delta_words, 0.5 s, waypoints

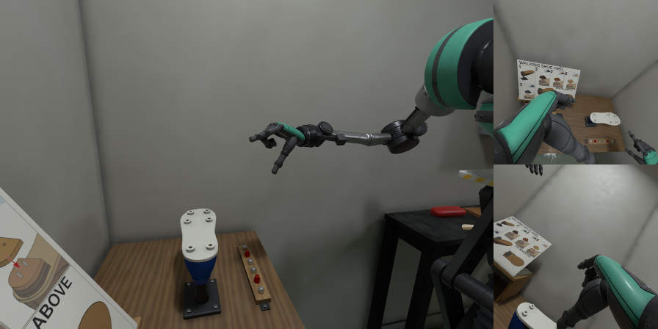R 50 123 610, -66 63 -40, -55 -77 -32, 72, tips 15 -12 123, 16 105 124, 6 44 74, -10 40 67, -22 39 60. L 106 -154 262, -14 68 72, 85 -29 43, 96, tips 15 12 123, 21 -106 124, 4 -106 125, -13 -107 122, -28 -104 102. Base. Camera 494, 1 24 97, 100 -2 0

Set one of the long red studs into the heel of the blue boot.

R left 4 down 2 near 1 tipaway 0 close 1t500500500i500500500m500500500r500500500l501500500 L left 6 down 3 near 2 tipaway 0 B575501498
